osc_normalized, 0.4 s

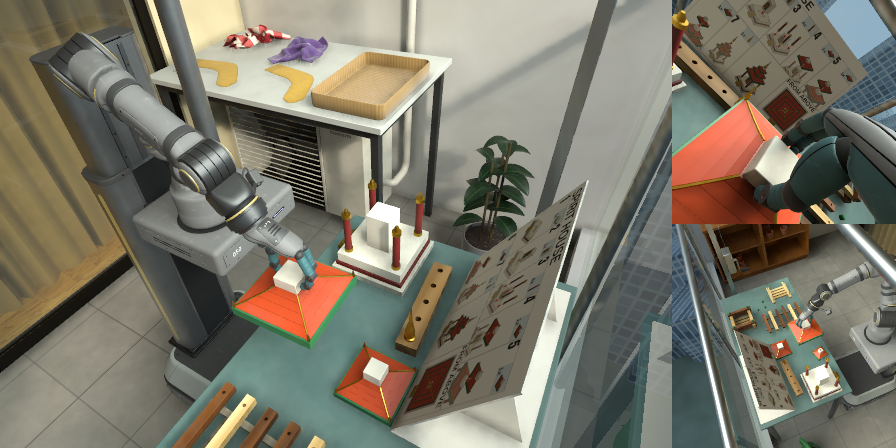R 443 -152 193, 0 -1 -100, 100 4 0, 40, tips 13 13 104, 18 65 105, 3 65 105. Camera 784 -498 708, -44 62 -66, 85 52 -8

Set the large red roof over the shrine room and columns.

[0.054, 0.514, 0.289, -0.004, -0.004, -0.013, 0.38, 0.000, 0.000, 0.000, 0.000, 0.000, 0.000, 0.000, 0.000, 0.000]
